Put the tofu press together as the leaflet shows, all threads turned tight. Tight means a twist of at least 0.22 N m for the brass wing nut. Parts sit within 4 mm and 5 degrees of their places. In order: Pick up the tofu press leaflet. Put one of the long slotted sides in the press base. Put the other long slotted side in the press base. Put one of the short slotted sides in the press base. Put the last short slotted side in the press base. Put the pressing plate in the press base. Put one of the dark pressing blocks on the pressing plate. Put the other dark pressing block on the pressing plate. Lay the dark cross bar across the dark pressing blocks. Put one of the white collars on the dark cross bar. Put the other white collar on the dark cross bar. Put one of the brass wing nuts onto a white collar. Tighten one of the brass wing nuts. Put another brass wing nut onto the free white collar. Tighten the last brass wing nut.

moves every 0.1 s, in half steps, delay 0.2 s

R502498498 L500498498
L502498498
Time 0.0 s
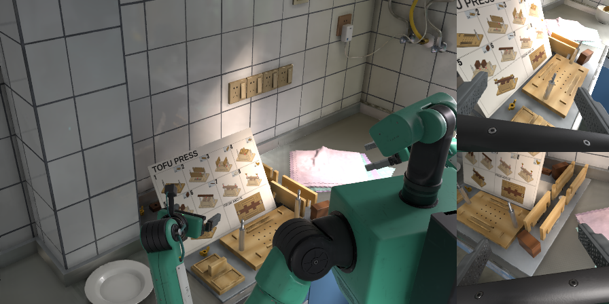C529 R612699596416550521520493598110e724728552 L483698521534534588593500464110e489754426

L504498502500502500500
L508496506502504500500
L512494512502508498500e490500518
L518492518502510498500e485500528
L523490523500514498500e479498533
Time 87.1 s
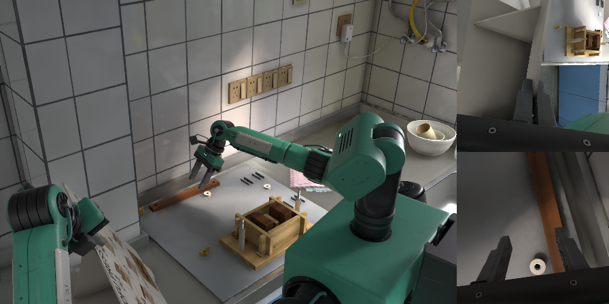C529 R473746627457588478442493581055e576701587 L440657439519579559576450542003e452668335

hold
R502502502502500500500
hold
hold
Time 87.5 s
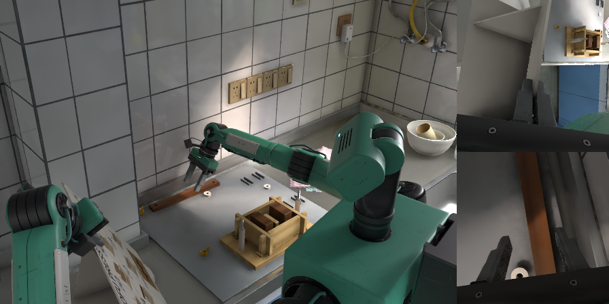C529 R469750630458588477439492579055e563698582 L440657439519579559576450542003e452668335

R496508494
R490518490
R484530488500500498500
R484532490
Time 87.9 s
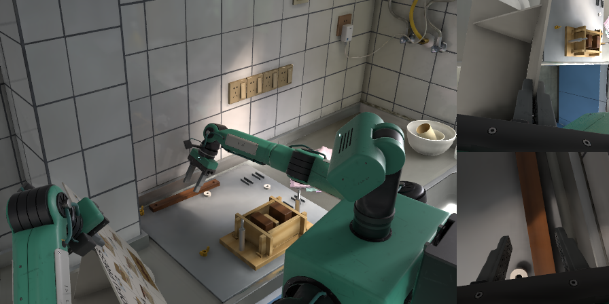C529 R469752630459588477439492579055e562698582 L440657439519579559576450542003e452668335

R488526490
R496518494
R500508496
hold
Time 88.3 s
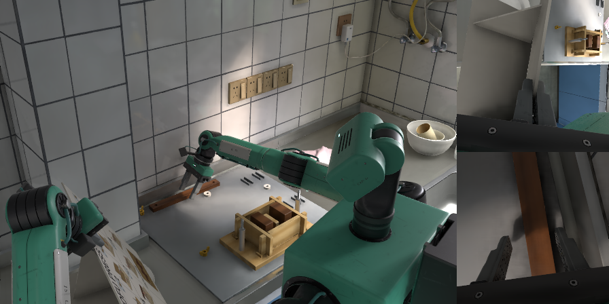C529 R465758628459588477439493579055e556698578 L440658439519579559576450542003e452668335

hold
R504498496500500500460
R506498496500500500460
R504498496500500500460
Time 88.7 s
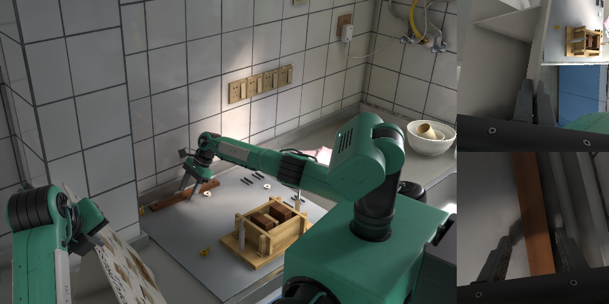C529 R465759628459588477439493579055e554698577 L440657439519579559576450542003e452668335

R506498498500500500468
hold
hold
R504496498
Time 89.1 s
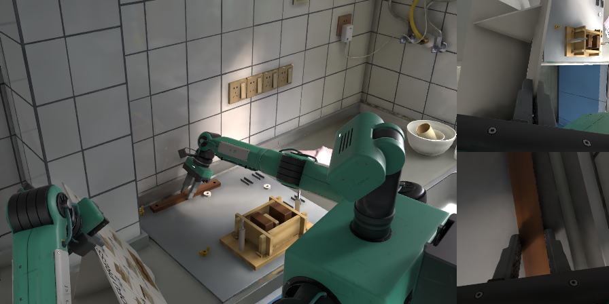C529 R465759628460589477439493579029e554698576 L440657439519579559576450542003e452668335

R504482498
R506464496
R518450488
R533448477
R553450461
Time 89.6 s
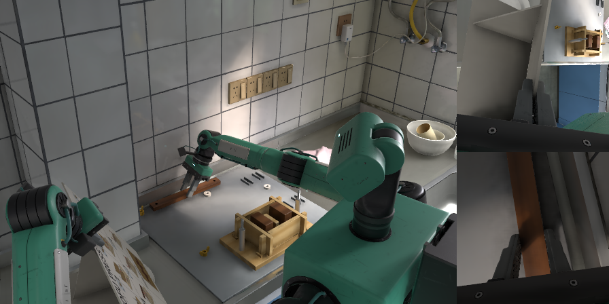C529 R465756628460589477439493579029e556698578 L440657439519579559576450542003e452668335

R571454448498498500500
R584458438496496500500
R586462432494496500500
R586464432494498498500
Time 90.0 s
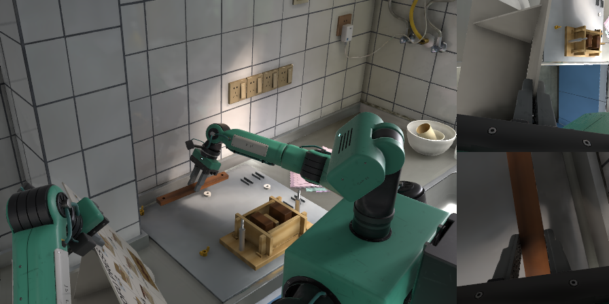C529 R474746621460589478439492579029e577702587 L440657439519579559576450542003e452668335

R586464432496498498500
R584460432496498498500
R584460432496496498500
R584458434496496498500
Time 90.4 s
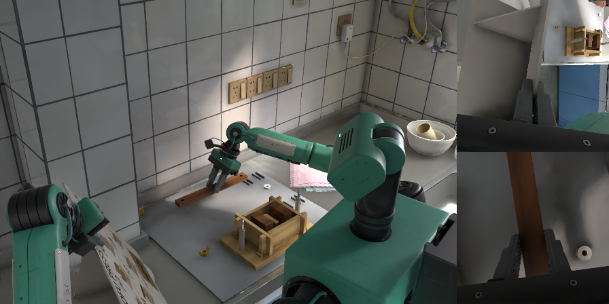C529 R491739607461589475438495578029e600703591 L440657439519579559576450542003e452668335

R586460434494498498500
R586460434494498498500
R586462434496496498500
R586464434496496498500
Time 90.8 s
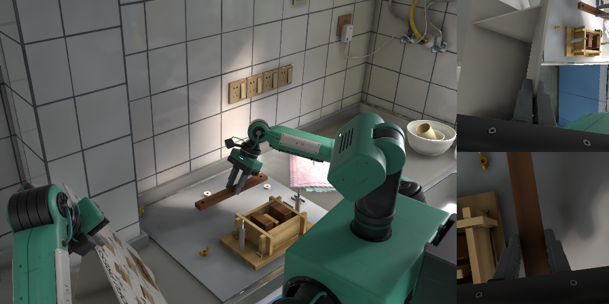C529 R506732595463589473437497577029e619700592 L440657439519579559576450542003e452668335

R586464434
R580472438
R569482446
R549498461498498498500
